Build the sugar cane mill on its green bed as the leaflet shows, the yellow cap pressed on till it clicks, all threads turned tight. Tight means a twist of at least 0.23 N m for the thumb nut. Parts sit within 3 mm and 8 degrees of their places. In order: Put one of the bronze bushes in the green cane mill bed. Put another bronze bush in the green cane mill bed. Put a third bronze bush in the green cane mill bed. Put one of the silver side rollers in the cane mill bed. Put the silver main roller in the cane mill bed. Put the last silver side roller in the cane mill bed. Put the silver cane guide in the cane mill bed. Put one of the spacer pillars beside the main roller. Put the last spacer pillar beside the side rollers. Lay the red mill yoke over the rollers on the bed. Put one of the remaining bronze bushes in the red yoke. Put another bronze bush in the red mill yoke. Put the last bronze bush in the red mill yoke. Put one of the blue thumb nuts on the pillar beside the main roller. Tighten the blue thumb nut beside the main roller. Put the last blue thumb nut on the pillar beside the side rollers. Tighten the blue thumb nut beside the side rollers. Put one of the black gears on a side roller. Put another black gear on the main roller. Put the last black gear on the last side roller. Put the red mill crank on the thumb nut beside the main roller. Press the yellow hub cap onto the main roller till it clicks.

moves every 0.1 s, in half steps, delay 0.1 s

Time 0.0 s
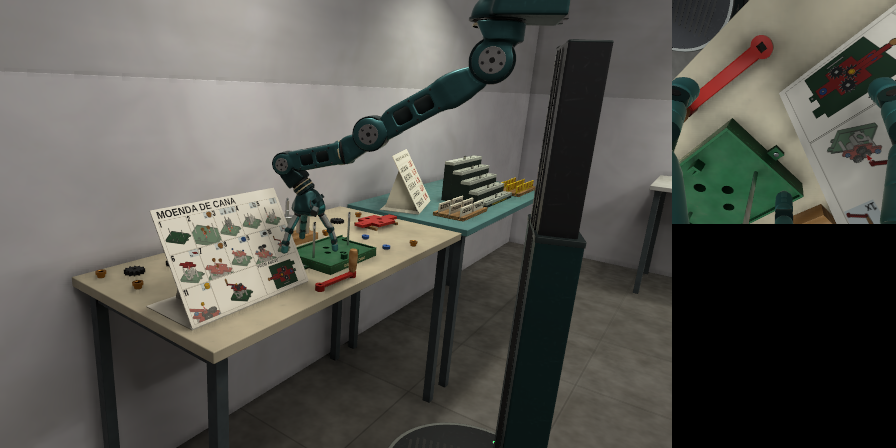C515 R485607603500600500404500527148t500416653i573542653m427542653e527524591

hold
R501502496503502500500t500506500i495497500m505497500
R503504491506504497500t500512500i490494500m510494500
R505508480511506494500t500511500i490494500m510494500
R506510473518508492500t500508500i491495500m509495500
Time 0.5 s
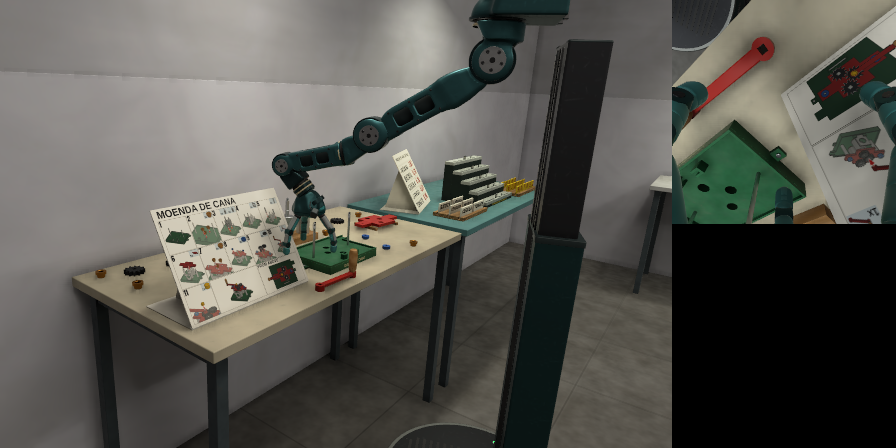C515 R486607602501600503404501529133t500425653i565537653m435537653e527524590

R513514466525510491500t500506500i491495500m509495500
R514512461531514490500t500505500i491495500m509495500
R514508458535514492500t500506500i491495500m509495500
R514502461535514495500t500507500i491495500m509495500
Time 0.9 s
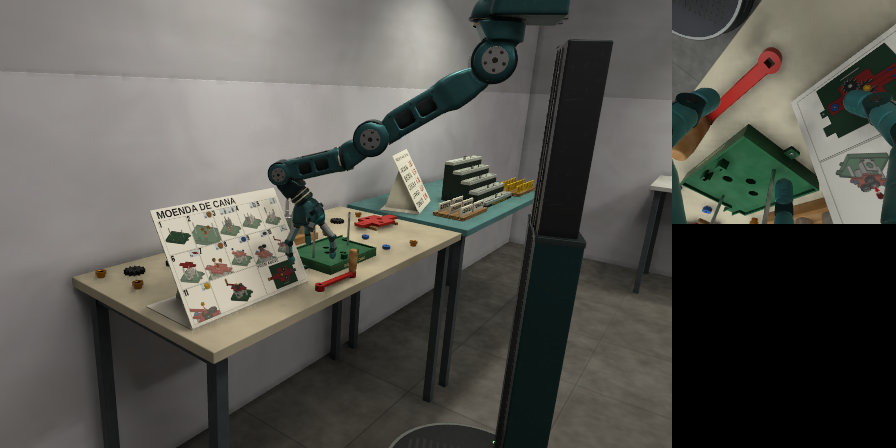C515 R488610596508598519407501536113t500433653i555532653m445532653e526526582

R513494463534514496500t500508500i490494500m510494500
R506486464534516499500t500508500i490494500m510494500
R496476469535516503500t500508500i490494500m510494500
R485466472534516507500t500508500i490494500m510494500
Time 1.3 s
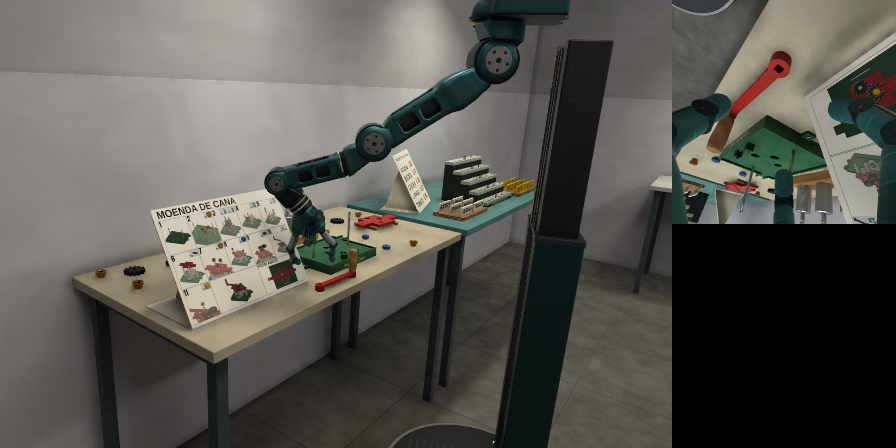C515 R490608589514590542411493545089t500442653i544525653m456525653e526528572

R469450477532516513500t500508500i489494500m511494500
R457436482528516517500t500510500i489494500m511494500
R447424489525516520500t500512500i495497500m505497500
R442416495521516522500t500512500i495497500m505497500
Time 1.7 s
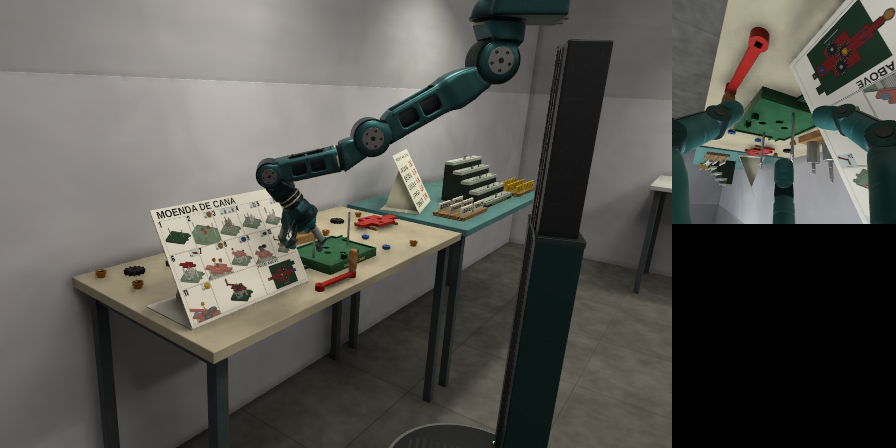C515 R485598584513578561419473552063t500453653i531518653m469518653e524524564

R438410502516516523500t500513500
R438410511514516524500t500505498i491495497m509495497
R441410522511518524500t500514495i481489492m519489492
R445410533508518524500t500503499i497499499m503499499
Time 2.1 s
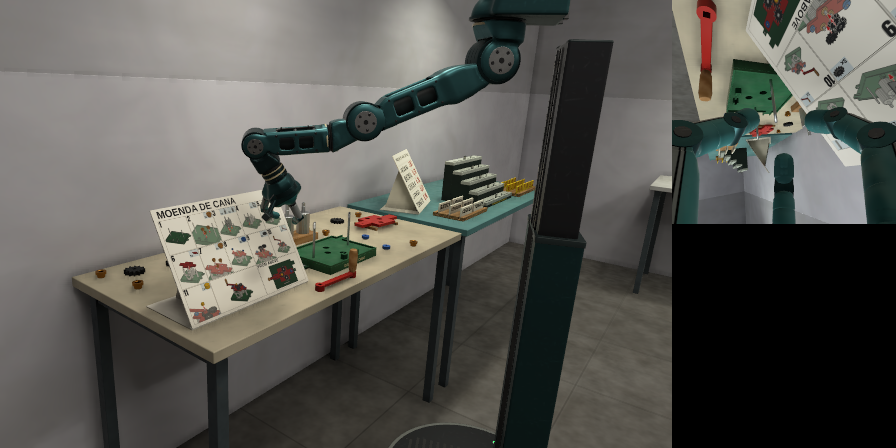C515 R470577585508571570433452557040t500468652i523513651m477513651e519514562

R452414548505520524500t500500502i507504503m493504503
R460422564502522524500i511506504m489506504
R471438569501526523500t500498501
R483454566499530521500
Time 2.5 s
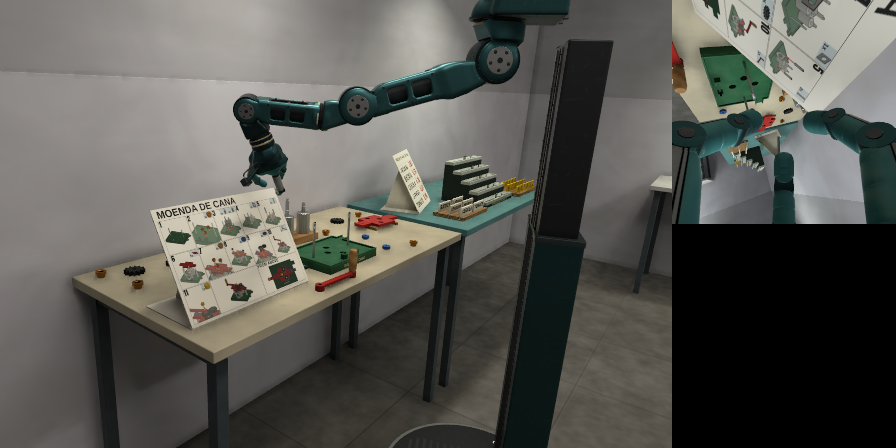C515 R460559596506570571453440564041t500470653i525514652m475514652e515506567

R493472554498532520500
R500482544498532520500
R507492528501532520500
R511498518501532520500
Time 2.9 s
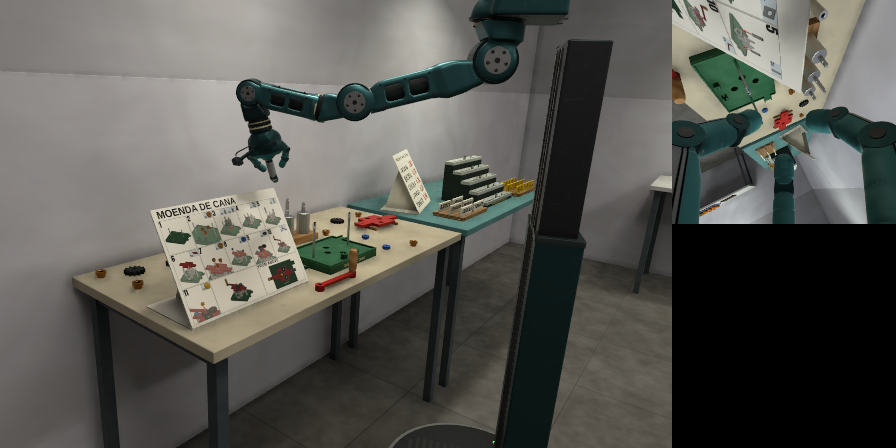C515 R459554607512573567478436573044t500470652i526515652m474515652e514504576

R513500509501532520500
R514500505502532521500
R517498499504532523500
R517498497504530523500
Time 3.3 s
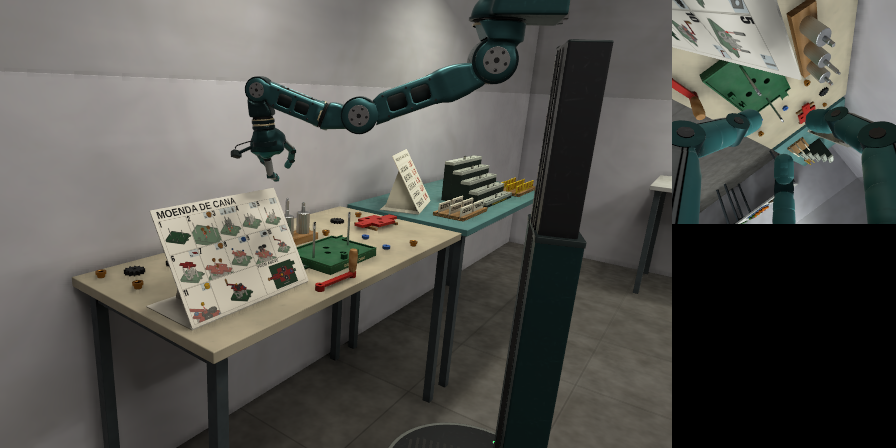C515 R462554609517575565506434575044t500470652i526515652m474515652e517512578

R518494495504530523500
R520492494504530523500
R521490492504530523500
R524490492506530522500
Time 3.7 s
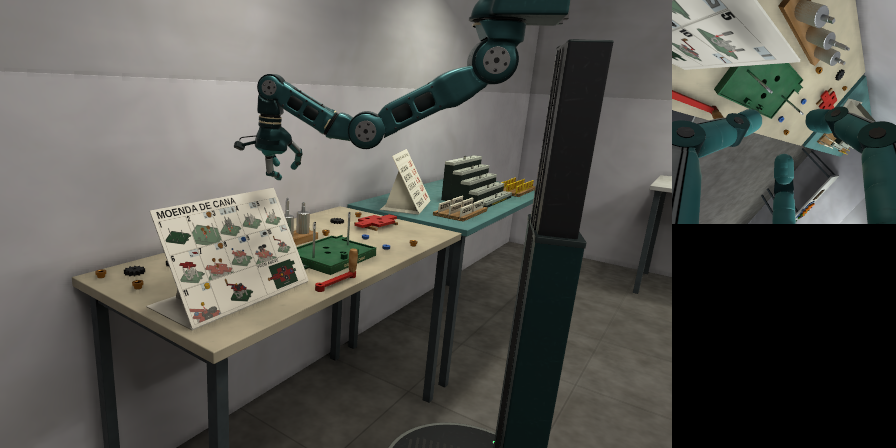C515 R466552607518576562534436569044t500470652i526515652m474515652e522521578

R525486491506530522500
R527484492506528522500
R520488494505522518500
R511494497
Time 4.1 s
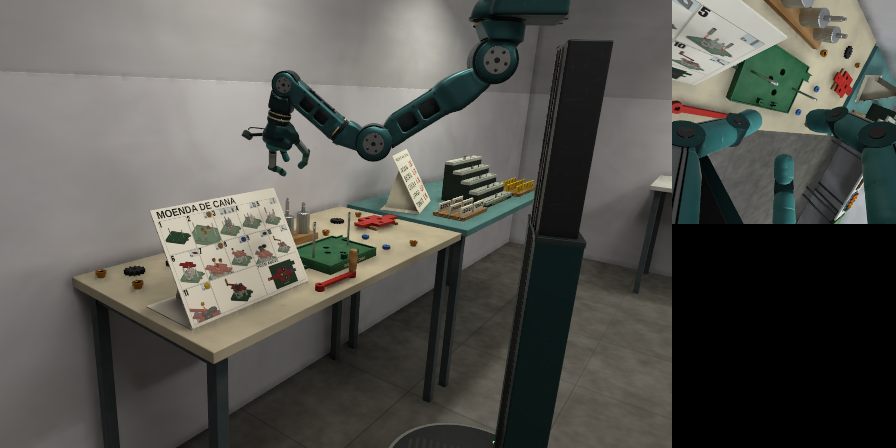C515 R472549606518577562558441557044t500470652i526515652m474515652e527528576

hold
hold
R500500500500502500500
R511492497503512508500
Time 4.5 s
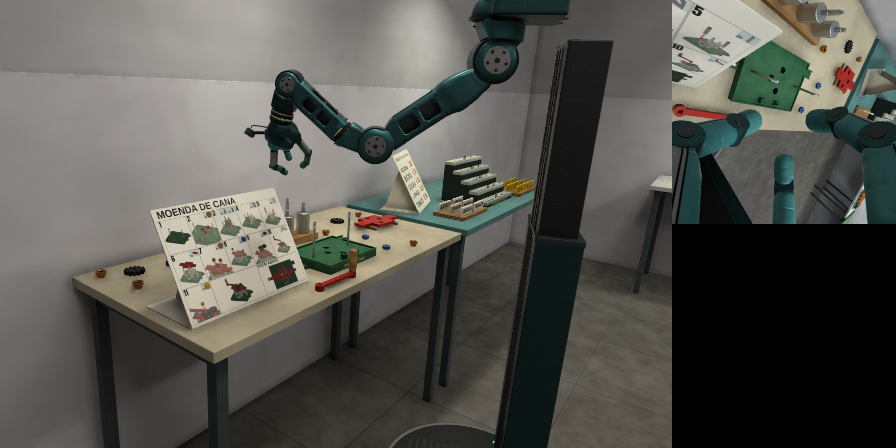C515 R472549605518577561560442555044t500470652i526515652m474515652e528530576

R524484492508524518500
R532480489509528522500
R534478490508530524500
R534478490508530521500
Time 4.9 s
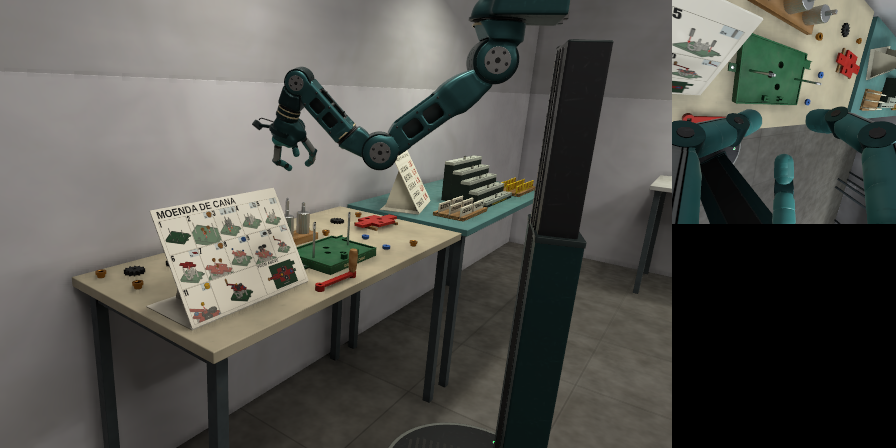C515 R476546604518576562573447543044t500470652i526515652m474515652e531533574

R534478490509530519500
R534478490511530521500
R535478489512532519500
R536476487512532519500
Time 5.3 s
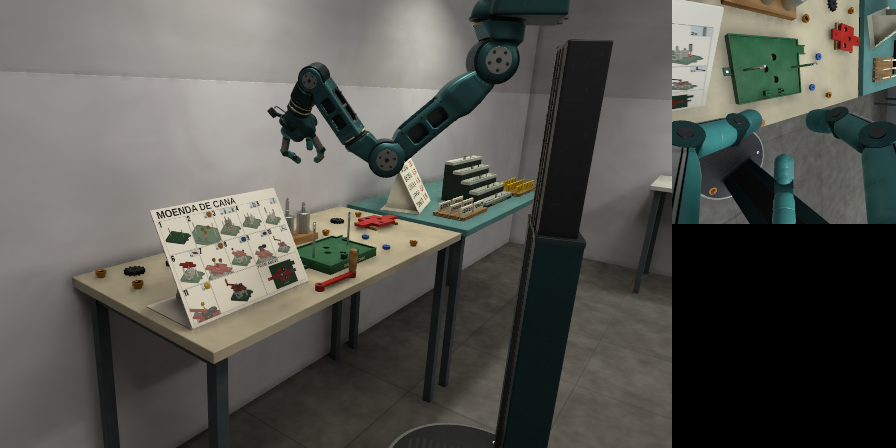C515 R485541602520575563590460519044t500470652i526515652m474515652e535537570

R536476487513530518500
R535476489513530518500
R535474489513532518500
R535474489513532518500
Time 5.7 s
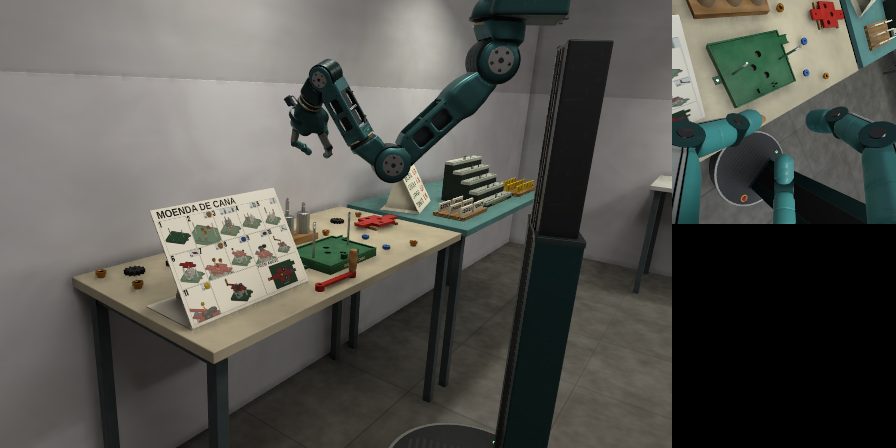C515 R492536600523573564596471498044t500470652i526515652m474515652e537539566

R534474487513530518500
R531474488513530518500
R529474486513530518500
R532474486509530519500
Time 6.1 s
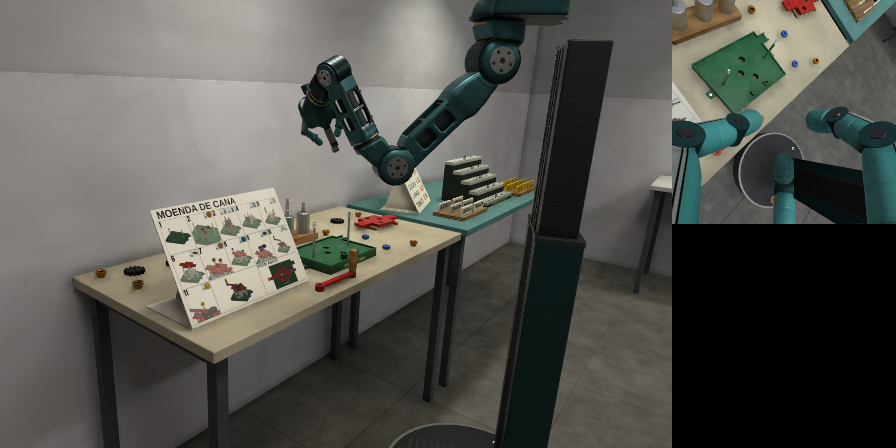C515 R500530597528571565595488471044t500470652i526515652m474515652e539540562

R532476489506530522500
R534478490505528524500
R534480490504528525500
R534482490502528527500
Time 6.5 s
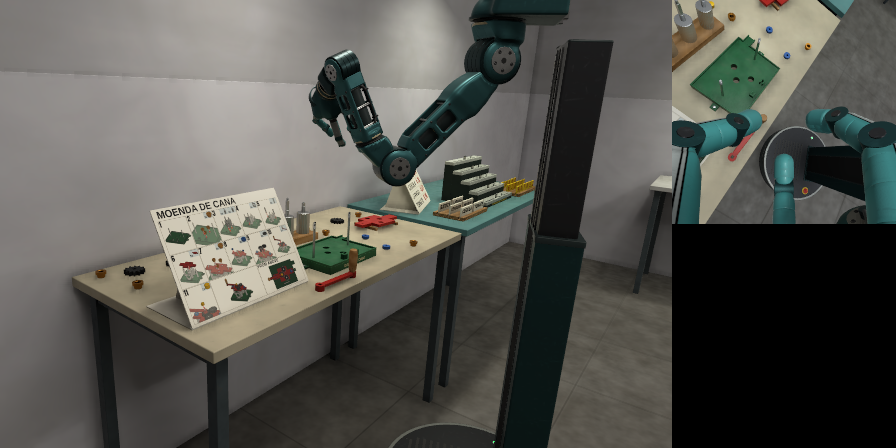C515 R506525595529573562589504454044t500470652i526515652m474515652e539540558

R532482492500526527500
R532482492500524527500
R532482492500524527500
R532482489500526527500
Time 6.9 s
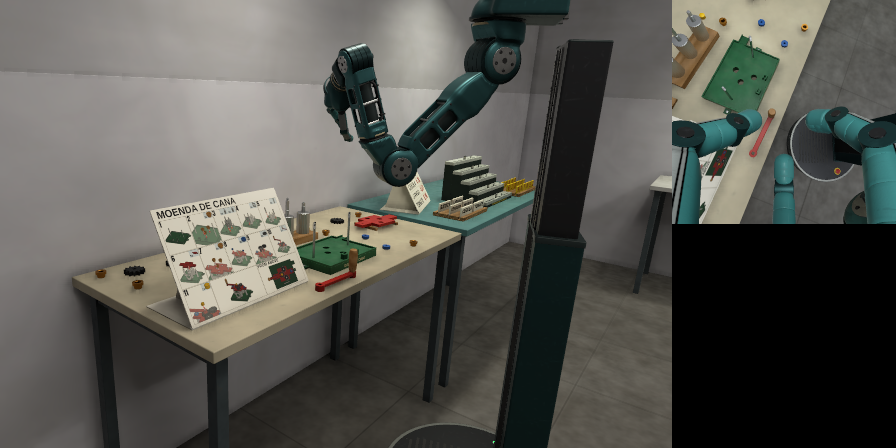C515 R514521592524579557574523436044t500470652i526515652m474515652e539540556

R532480489498526528500
R532480489498526528500
R532478489497526527500
R534478487495526526500
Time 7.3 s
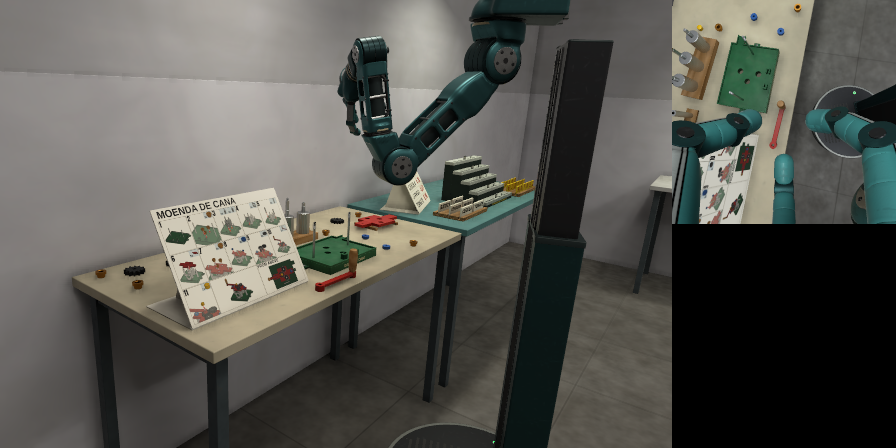C515 R520517590517584551554536424044t500470652i526515652m474515652e539538553

R532478486495526526500
R532478486495528526500
R532478486494528524500
R531480488495524523500
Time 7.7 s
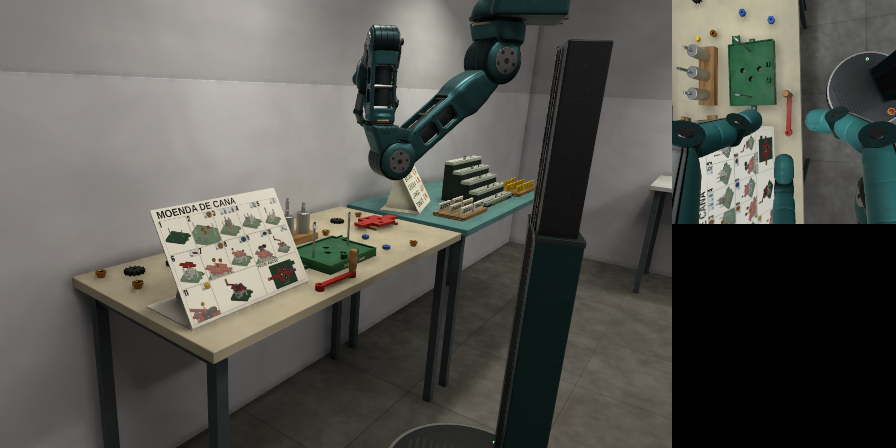C515 R527513587509589545530541414044t500470652i526515652m474515652e536535549

R526484489495522520500
R518488492496516513500
R513492495497510509500
hold
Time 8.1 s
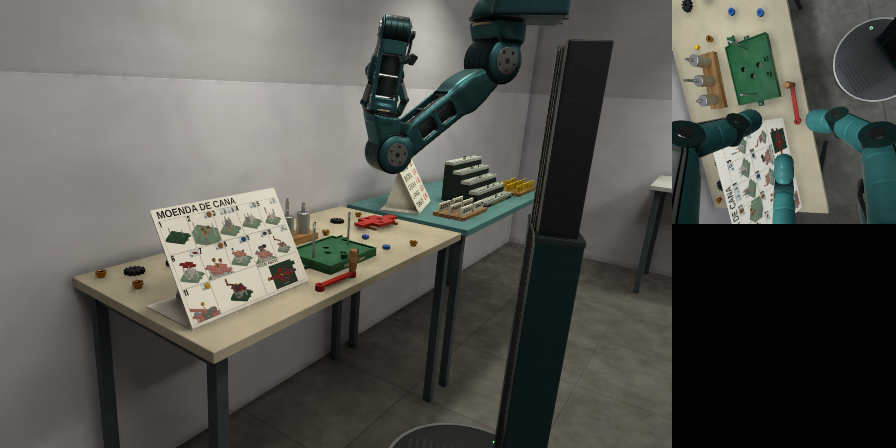C515 R532509585503591541512541409044t500470652i526515652m474515652e534530545

R501500499500502500500
R500500500
hold
hold
B506500505
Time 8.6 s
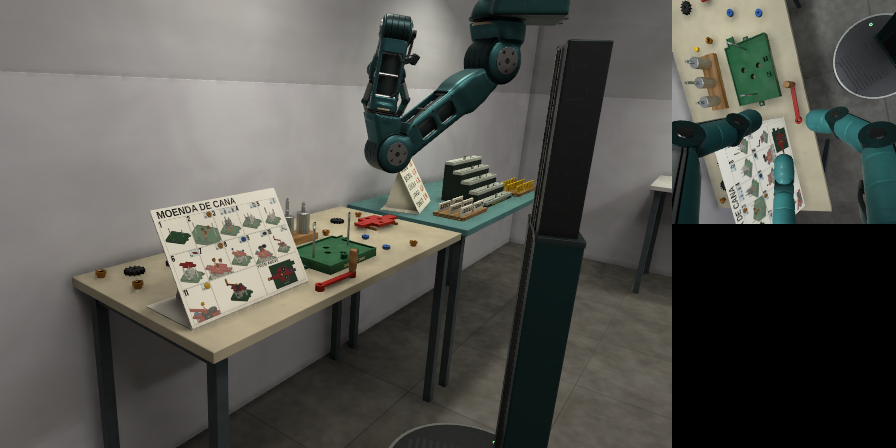C515 R533509584502591541511541409044t500470652i526515652m474515652e533530545

B517500515
B530501526
B540501536
B550502543
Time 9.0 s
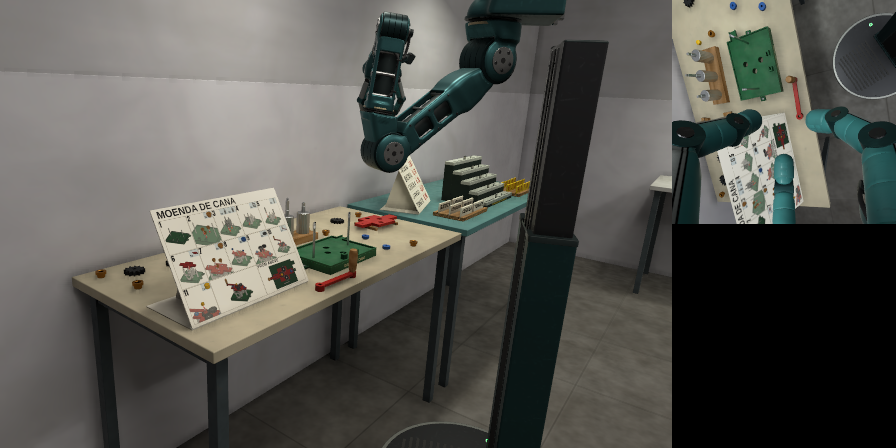C515 R529509583501591541513541410044t500470652i526515652m474515652e528530543

B558503550
B563503555
R499500496 B565503556
B566504558
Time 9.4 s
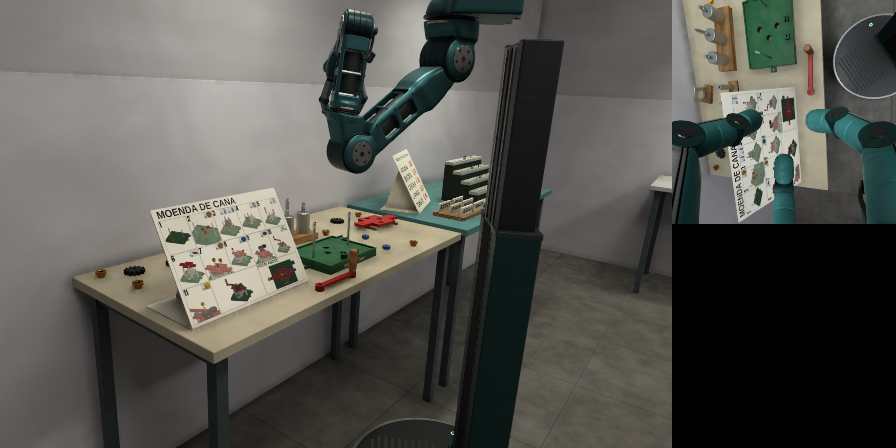C515 R501509575495591541527540413044t500470652i526515652m474515652e509530536

B565504557
B561503551
B554502544
B544502539
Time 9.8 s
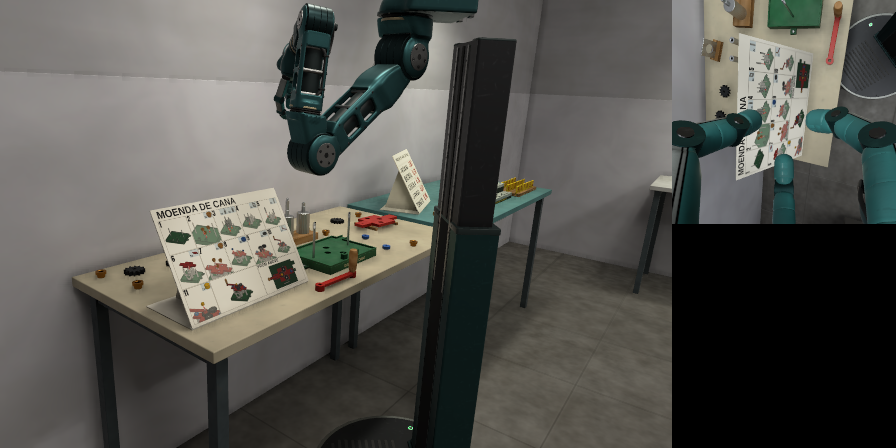C515 R474509561488591539541540418044t500470652i526515652m474515652e488530524

B534501531
B523501520
B511501508
R506498504 B505501497
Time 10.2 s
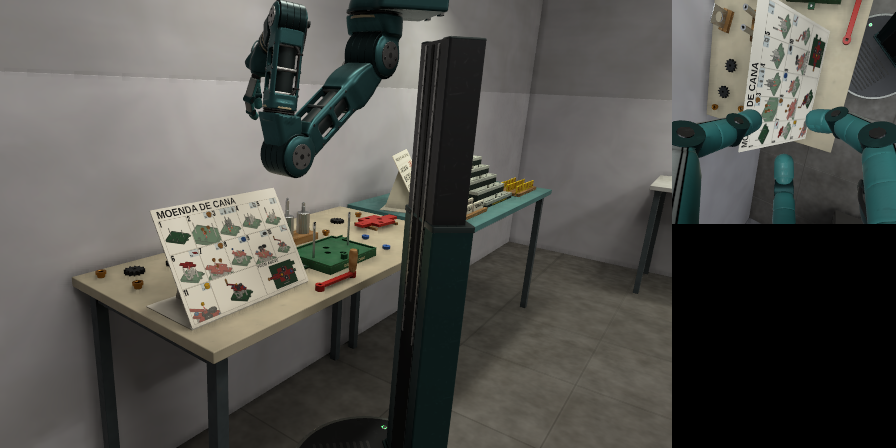C515 R459510551485591538549540423044t500470652i526515652m474515652e478530516

B506500486
B512500474
R494502502 B518500462
B523500451
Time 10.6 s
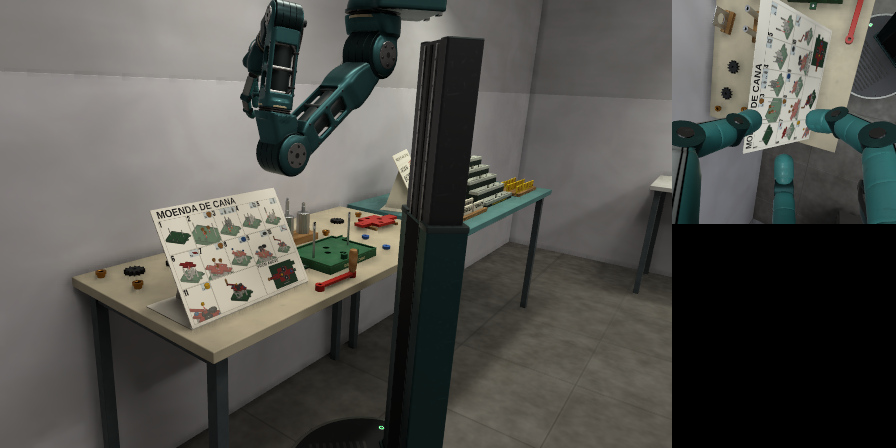C515 R457509554485591539546541421044t500470652i526515652m474515652e473530518

B528499441
R496500502 B532498432
B535498425
B537498421
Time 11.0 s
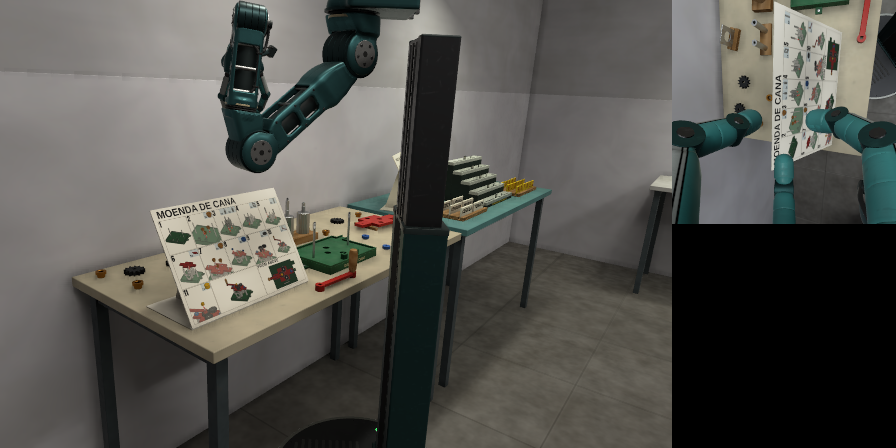C515 R443509566492591541533541415044t500470652i526515652m474515652e454530529

R500500503500502500500 B539497418
B540497415
B539497417
R500500503 B537497420
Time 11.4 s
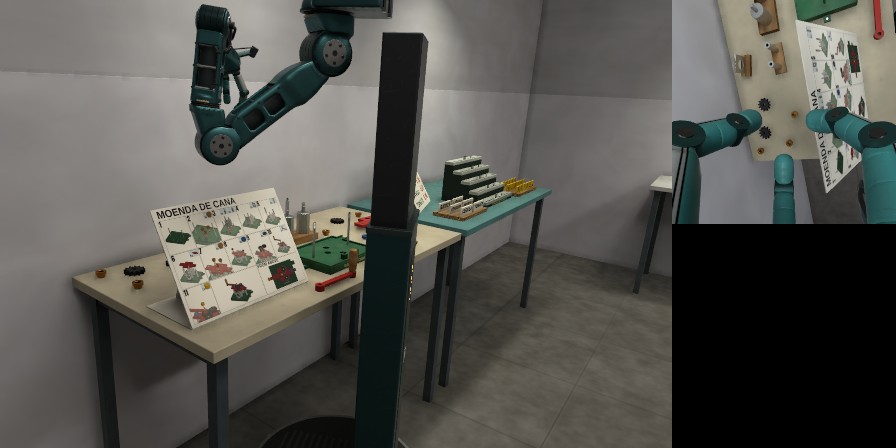C515 R431509585501591541515541410044t500470652i526515652m474515652e431530549

B535497425
B533497432
B529498441
B524498451
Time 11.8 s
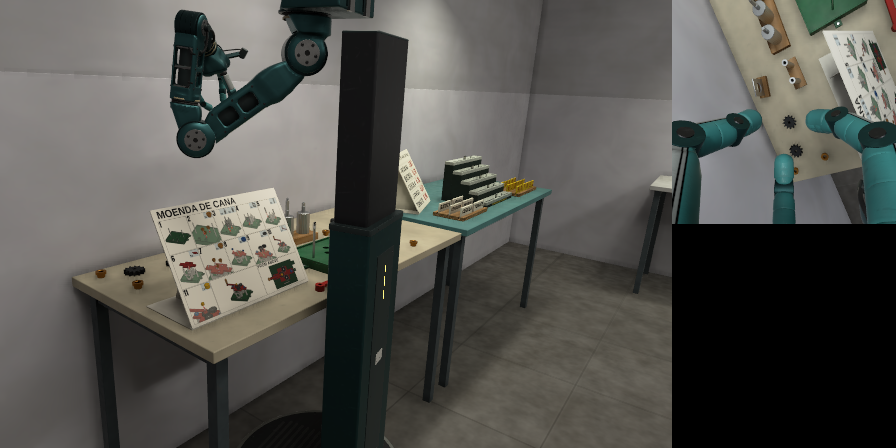C515 R421509611511591540492541409044t500470652i526515652m474515652e414530573

B519499461
B514499473
R504498495 B508499485
R502498495500498500500
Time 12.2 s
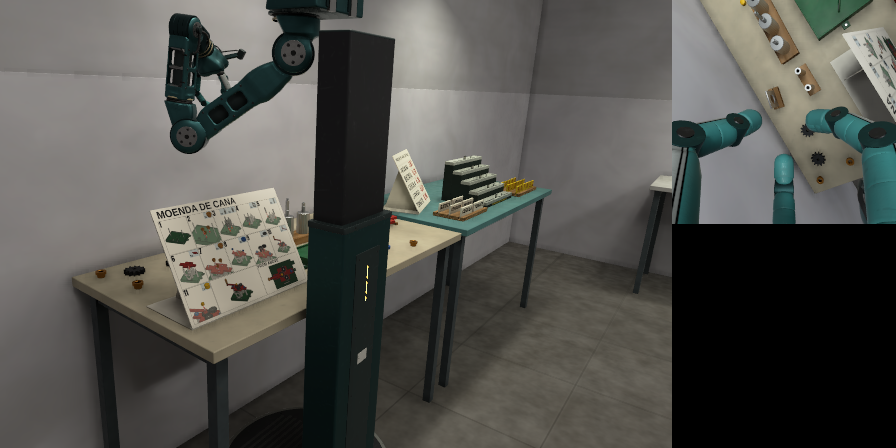C515 R418509625516591538481541411044t500470652i526515652m474515652e407530587

hold
hold
hold
hold
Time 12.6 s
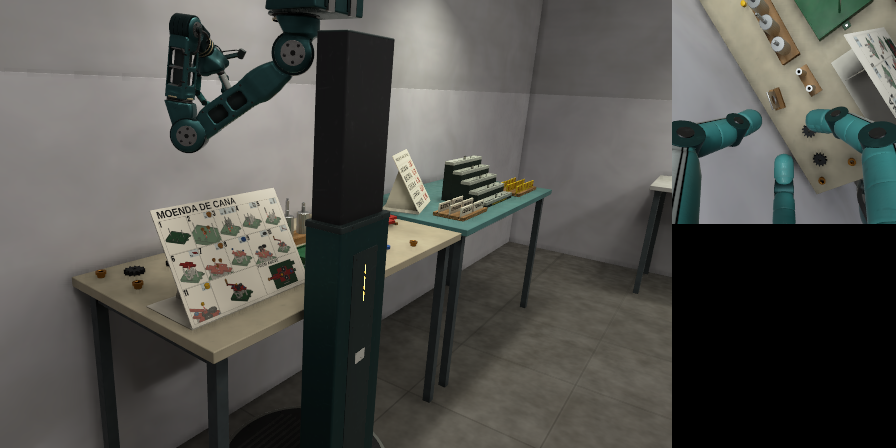C515 R419509625516591538481541411044t500470652i526515652m474515652e406530588

hold
hold
hold
B500500500
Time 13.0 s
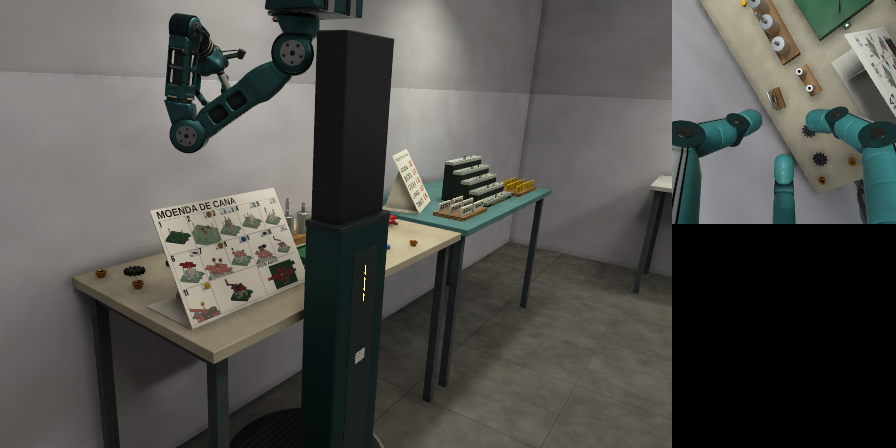C515 R418509626516591538481540411044t500470652i526515652m474515652e406530588

R500508500e500508500
R500522500e500522500
R499538502e502538501
R500548500e506548501
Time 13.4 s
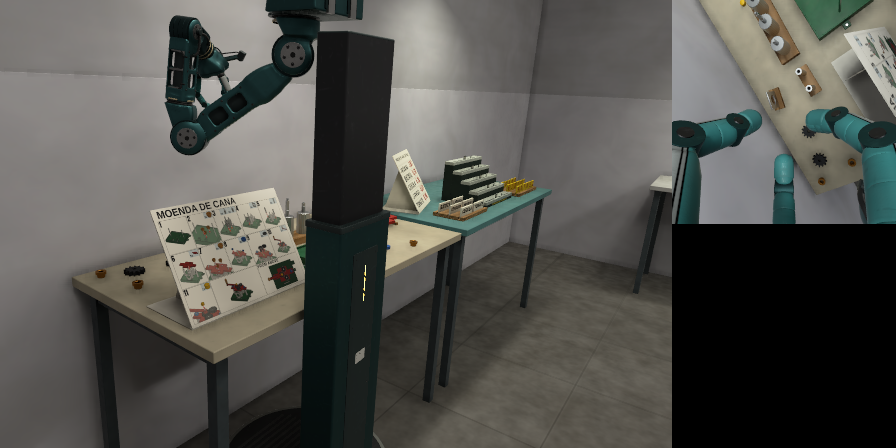C515 R418511625516591538481541411044t500470652i526515652m474515652e407532588

R500550500e508550501
R500544500e504544500
R500536500e497536501
R500524500e487526499
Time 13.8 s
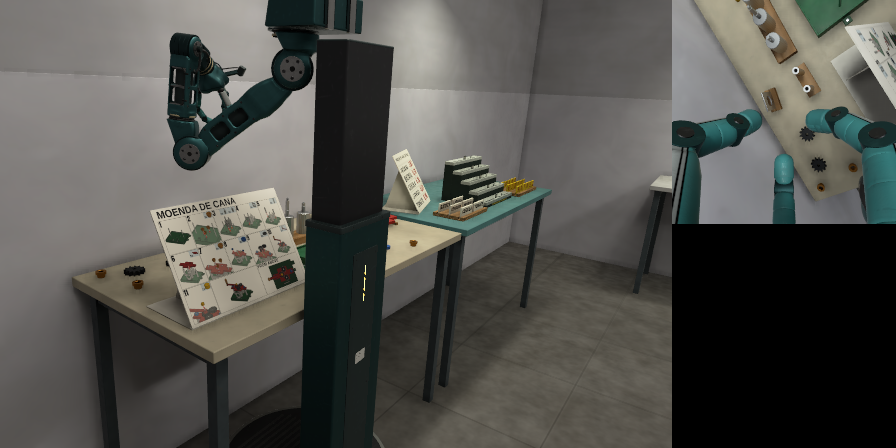C515 R418522625516591538481541411044t500470652i526515652m474515652e408542588

R500510500
hold
hold
hold
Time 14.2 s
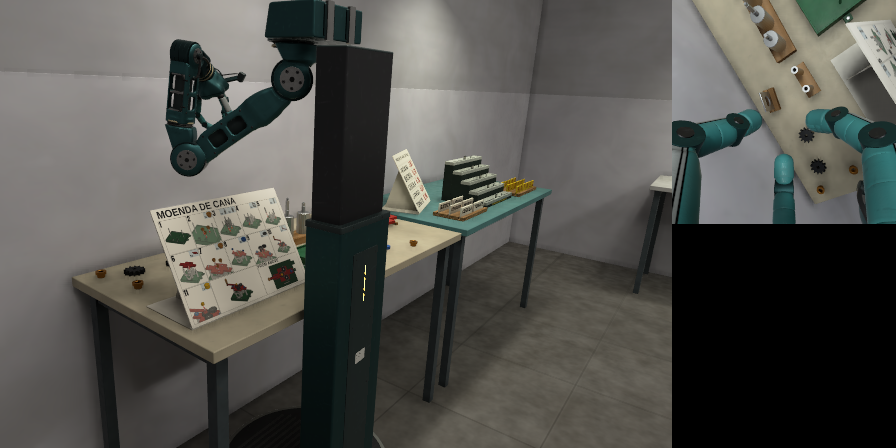C515 R418525626516591538481541411044t500470652i526515652m474515652e406545588

hold
R494500499501496498500
R486500498502490496500
R476500496501484492500
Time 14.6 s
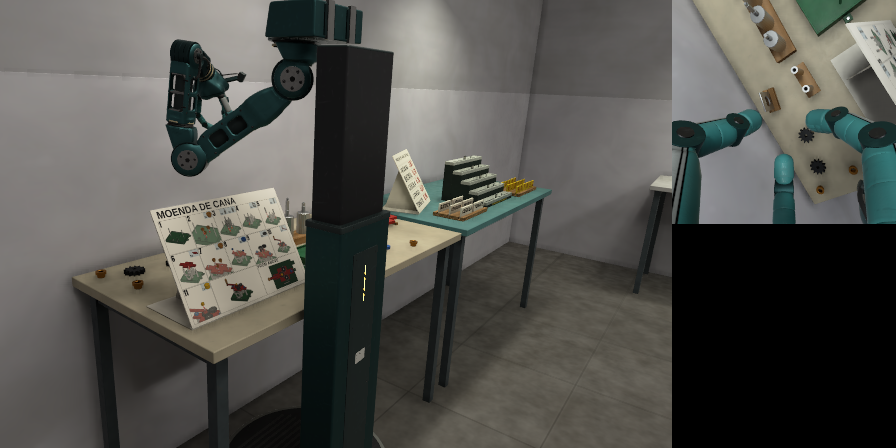C515 R418525625516591538481541411044t500470652i526515652m474515652e406545588

R468500493503478488500
R458502490504472486500
R451502487502466486500
R447502485503464484500
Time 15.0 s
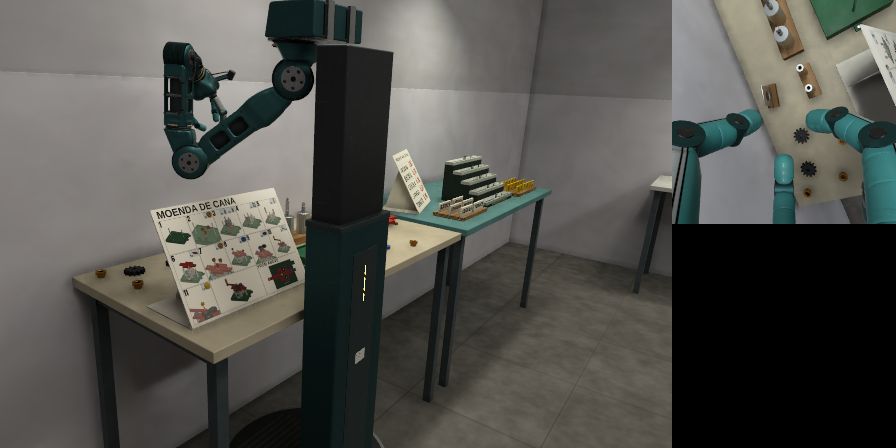C515 R411525624517589543499543410044t500470652i526515652m474515652e408547584

R447502487503464484500
R445504486501464483500
R447506485498466484500
R448506484498466484500
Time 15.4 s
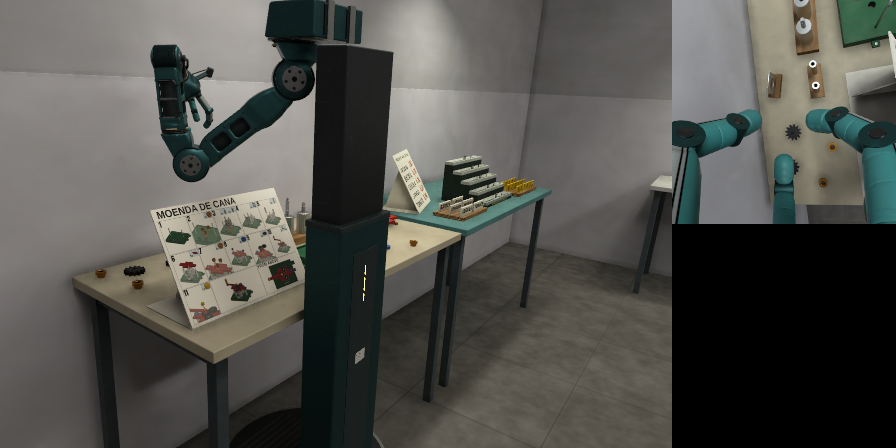C515 R400525621516586548528543414044t500470652i526515652m474515652e409547581

R447506485498466484500
R448508484499464482500
R450508484499464482500
R453510483498464484500
